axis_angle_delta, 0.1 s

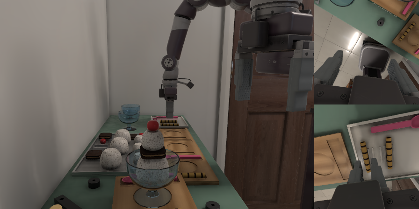R 383 -405 57, 0 1 -100, -34 -94 -1, 20. L 495 186 221, 0 0 -100, 0 -100 0, 94. Base. Camera 797 450 272, -38 -91 -18, -92 38 1

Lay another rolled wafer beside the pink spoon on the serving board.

right position: -1.5 -4.2 -0.1; rotation: -0.92 0.39 -0.02 0.5
left position: 0.0 0.0 0.0
base: 0.0 0.0 0.0
